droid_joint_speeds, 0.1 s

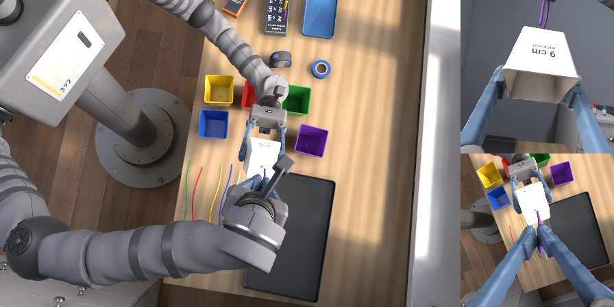R joints 114 13 -94 54 -89 113 -95, 609 -3 474, -9 38 -92, 97 22 0, 2. L joints 18 23 -21 88 -48 58 -120, 578 78 277, 35 -82 46, -92 -39 0, 83. Camera 592 -81 1211, -9 13 -99, 83 56 0

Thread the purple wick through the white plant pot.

[0.00, 0.00, 0.00, 0.00, 0.00, 0.00, 0.00, 0.96, 0.00, 0.00, 0.00, 0.00, 0.00, 0.00, 0.00, 0.41]
